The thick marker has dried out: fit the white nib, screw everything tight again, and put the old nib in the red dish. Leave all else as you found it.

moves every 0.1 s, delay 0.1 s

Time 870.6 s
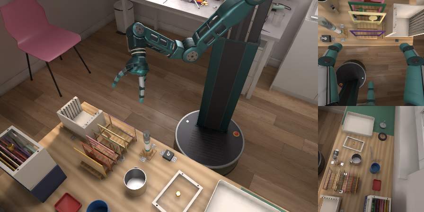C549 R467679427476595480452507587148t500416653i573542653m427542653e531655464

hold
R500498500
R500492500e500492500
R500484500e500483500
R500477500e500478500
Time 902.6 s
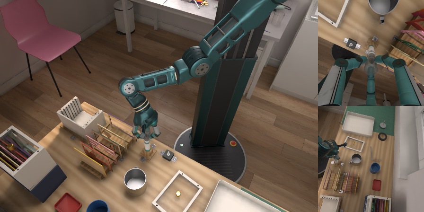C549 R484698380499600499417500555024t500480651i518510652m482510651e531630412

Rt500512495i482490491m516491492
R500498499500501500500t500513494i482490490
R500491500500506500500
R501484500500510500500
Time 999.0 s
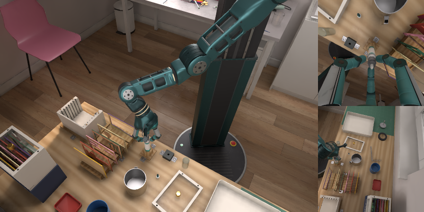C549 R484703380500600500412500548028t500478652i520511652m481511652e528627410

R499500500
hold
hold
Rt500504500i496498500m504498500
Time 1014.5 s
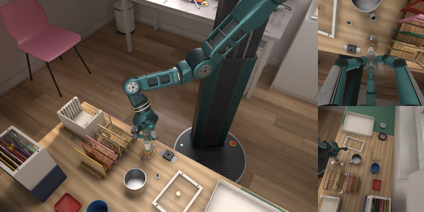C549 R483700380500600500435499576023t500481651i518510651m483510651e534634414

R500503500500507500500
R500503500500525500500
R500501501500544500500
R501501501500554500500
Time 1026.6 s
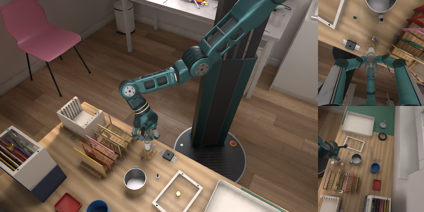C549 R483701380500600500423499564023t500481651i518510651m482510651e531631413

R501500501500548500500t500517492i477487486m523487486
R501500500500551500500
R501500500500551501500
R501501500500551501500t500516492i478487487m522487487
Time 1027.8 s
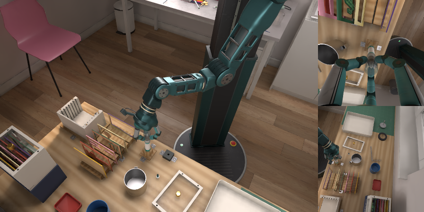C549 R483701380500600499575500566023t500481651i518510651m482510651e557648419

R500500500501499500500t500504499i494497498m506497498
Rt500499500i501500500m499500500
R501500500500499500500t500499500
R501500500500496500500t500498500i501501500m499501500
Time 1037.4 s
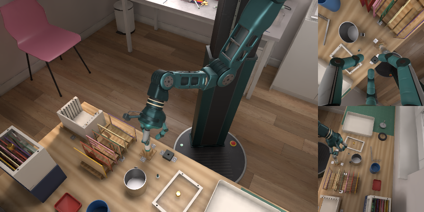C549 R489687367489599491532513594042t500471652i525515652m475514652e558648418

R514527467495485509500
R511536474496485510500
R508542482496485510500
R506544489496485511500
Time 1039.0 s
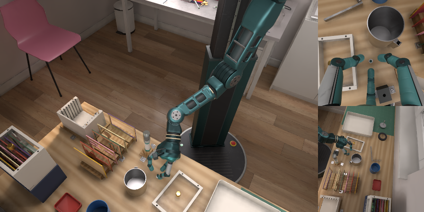C549 R496723350463587466471523593037t500473652i523513652m477513652e564650418

R500514500t500509497i490494496m510494496
R500513500t500495502i506504503m493504503
hold
R500502500m493504503
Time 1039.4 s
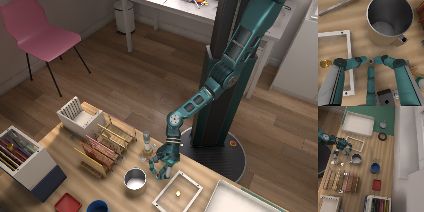C549 R496729350463587466471524593024t500478651i517510650m483510650e561649416

Rt500498501
hold
Rt500502500i499499500m502499500
Rt500504500i497498500m504498500
Rt500504500
Rt500504500i497498500m504498500
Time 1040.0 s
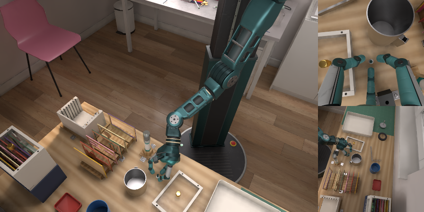C549 R496729350463586466471524593032t500476652i521512652m479512652e560649416

Rt500504500i497498500m504498500
Rt500504500i497498500m504498500
Rt500504500i497498500m504498500
Rt500504500i496498500m504498500
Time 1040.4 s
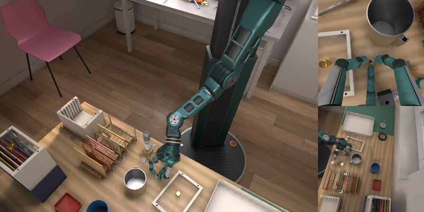C549 R496729350463586466471524593022t500481652i517510652m484509652e560649416

Rt500504500m504498500
Rt500504500i496498500m504498500
Rt500504500i496498500m504498500
Rt500504500i496498500m504498500
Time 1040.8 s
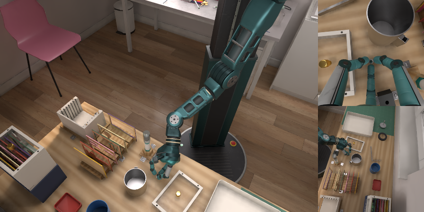C549 R496729350463587466471524593013t500486652i514508652m488507652e560649416

Rt500504500i496498500m504497500
Rt500504500i496498500m504497500
Rt500501500i499499500m501499500
Rt500504497i494497496m506497496
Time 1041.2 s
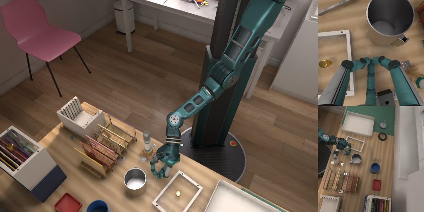C549 R496729350463586466471524593006t500489653i511506653m491505653e560649416

Rt500508495i489494492m511494492
Rt500511494i486492491m514492491
Rt500510495i487493492m512493492
Ri488493493
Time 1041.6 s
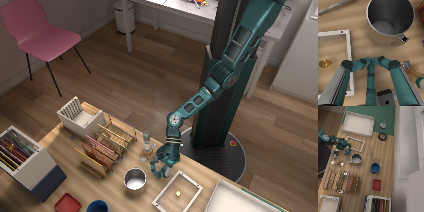C549 R496729350463587466471524593003t500490652i509505651m493504652e560649416

hold
hold
R500491500500501499500
R500481500499502499500
R499471500498503498500
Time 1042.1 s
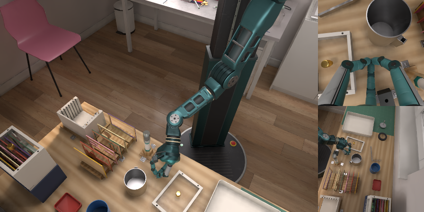C549 R496726350463587467472524593002t500490652i509505651m493504652e561649416

R498463501499503498500
R495454500499503498500
R492449500499503498500
R487449500499503498500
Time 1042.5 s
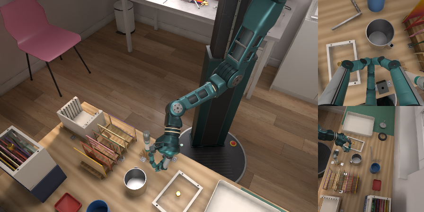C549 R495709350464587466477527594002t500490652i509505651m493504652e566651420

R483450500499503498500
R479451499499502498500
R474453500499502498500
R469457500499503498500i489492493m511493493
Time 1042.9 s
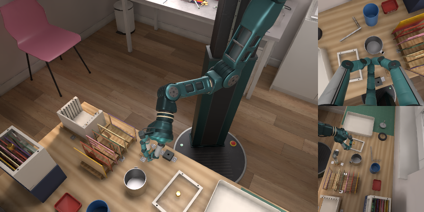C549 R487687350465588466481529594002t500490652i509505651m493504652e562650419

R466461500499503498500i489492493m511493493
R465467500499503498500i489492493m511493493
R467475500499503498500i489492493m511493493
R473483500499503498500i489492493m511493493
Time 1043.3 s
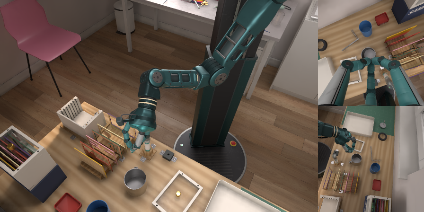C549 R472672350467588467486531594002t500490652i509505651m493504652e549643414

R480489500499502499500i489492493m511493493
R489494500i489491493m510493493
R496497500499501500500i489491493
Ri489491493
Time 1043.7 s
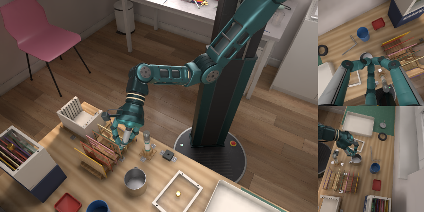C549 R465668350467588466489532594002t500490652i509505651m493504652e541638412

R501500500i489491493
Ri489491493
Ri489491493
R501500499i489491493
Ri489491493
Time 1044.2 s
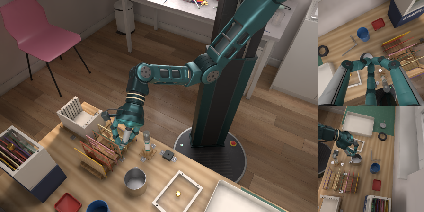C549 R465668350467588466490532594002t500490652i509505651m493504652e541638412

Ri489491493 B500500499
Ri489491493 B500500498
Ri489491493 B500500497
R501500499i489491493 B500500497
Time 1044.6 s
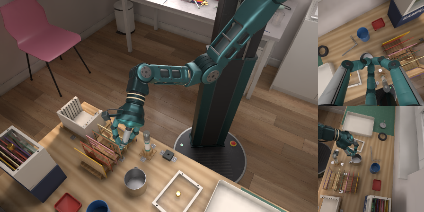C549 R465668350467588466490532594002t500490652i509505651m493504652e541638412

R502500498500499500500i489491493m510493494 B500500497
R502500497i489491493m510493494 B500500496
R502500497t501510495i489490493m510493494 B500500495
R502500498i490490493m510493493 B500500495
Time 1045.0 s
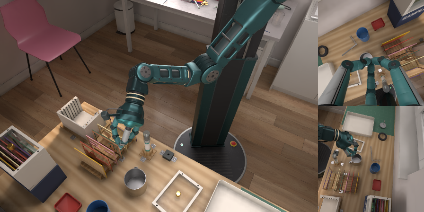C549 R464668351467588466490532594003t500490652i509505651m493504652e541638412

R503500497500499500500i490490493m510493493 B500500495
R504500496i490490493m510493493 B500500495
R504500495500499500500i490490493m510493494 B500500494
R504500495500498500500i490490493m510493494 B500500493
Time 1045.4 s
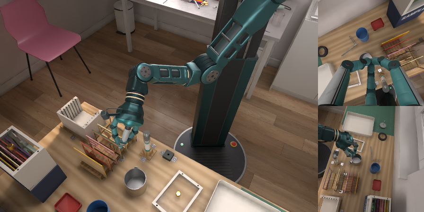C549 R464668351467588466491532594002t500490652i509505652m493504652e541639413

R504500495i490490493 B500500492
R504499495500499500500i490490493m510493493 B500500492
R505500494500499500500i490490493m510493493 B500500492
R506500493500498500500t501510494i490490493m510493493 B500500492
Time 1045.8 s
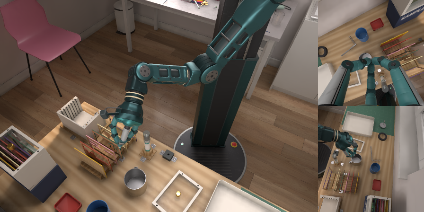C549 R464668352467588467491532594002t500490652i509505652m493504652e540639413

R506500493i490490493m510493494 B500500491
R506500493500498500500i490490493m510493494 B500500490
R506500493t501510495i490490493m510493494 B500500490
R506500492500498500500t501510495i490490493 B500500489
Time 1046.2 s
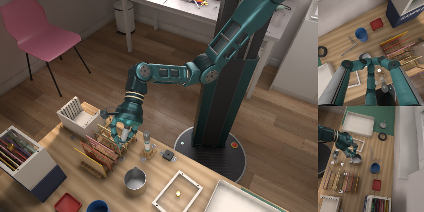C549 R463668352467588467491532594002t500490651i509505652m493504652e540639413

R507500491500498500500t501510495i490490493 B500500489
R507499491500498500500t501510495i490490493 B500500489
R508499491500498500500i490490493m510493494 B500500488
R508500491500498500500i490490493 B500500487
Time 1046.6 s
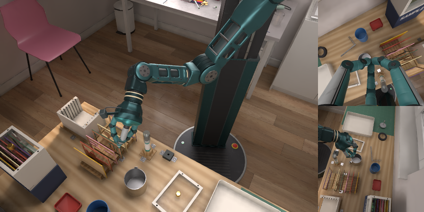C549 R463667352466588467491532594002t500490651i509505652m493504652e540639413

R508501491500498500500i490490493 B500500487
R509500489500497499500t501510494i490490492m510493493 B500500487
R509500489500497499500t501510494i490490492m510493493 B500500486
R509500489500497500500t501510494i490490492m510493493 B500500486
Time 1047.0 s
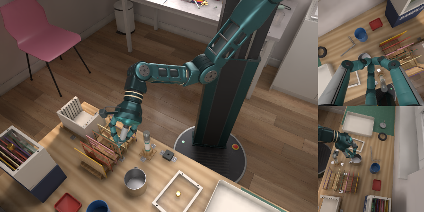C549 R463668353467588467492532594002t500490651i509505651m493504652e539640413

R509500489500497500500t501510495i490490493m509494494 B500500485
R510500488500497500500t501510495i490490493m509494494 B500500485
R510500488500497500500t501510495i490490493m509494494 B500500484
R510500487500497500500t501511494i490490493m509494493 B500500484
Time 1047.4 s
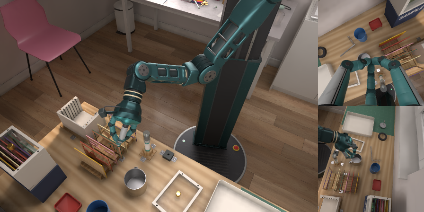C549 R462668353467588467492532594002t500490651i509505651m493504652e539640414

R510499487500497500500t501511494i490490493m509493493 B500500484
R511500487500497500500t501511494i490489493m509494494 B500500483
R512500486500497500500t501510494i490489493m509494494 B500500483
R511500486500497500500t501510494i490489493m509494494 B500500482
